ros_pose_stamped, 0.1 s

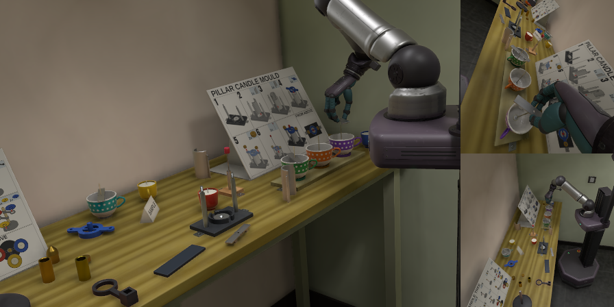R 313 -431 142, 0 0 -100, 80 60 0, 14, tips 15 31 124, 24 61 125, 6 60 126, -10 43 56, -22 42 51. Base. Camera -1 1327 590, 36 -89 -29, -93 -35 -10
pose: {position: {x: 0.3134, y: -0.4309, z: 0.1422}, orientation: {x: 0.449, y: 0.893, z: -0.001, w: 0.001}}
gripper: {position: 0.0141}
thumb: {thumb_x: 0.0147, thumb_y: 0.0314, thumb_z: 0.1240}
index: {index_x: 0.0239, index_y: 0.0610, index_z: 0.1253}
middle: {middle_x: 0.0064, middle_y: 0.0601, middle_z: 0.1258}
ring: {ring_x: -0.0101, ring_y: 0.0434, ring_z: 0.0557}
little: {little_x: -0.0221, little_y: 0.0415, little_z: 0.0507}
base: {forward: 0.0000, left: 0.0000, turn_left: 0.000}

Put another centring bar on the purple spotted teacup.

pose: {position: {x: 0.3118, y: -0.4303, z: 0.1353}, orientation: {x: 0.453, y: 0.891, z: 0.000, w: 0.000}}
gripper: {position: 0.0005}
thumb: {thumb_x: 0.0159, thumb_y: 0.0443, thumb_z: 0.1201}
index: {index_x: 0.0227, index_y: 0.0541, index_z: 0.1231}
middle: {middle_x: 0.0055, middle_y: 0.0529, middle_z: 0.1231}
ring: {ring_x: -0.0102, ring_y: 0.0437, ring_z: 0.0556}
little: {little_x: -0.0216, little_y: 0.0416, little_z: 0.0510}
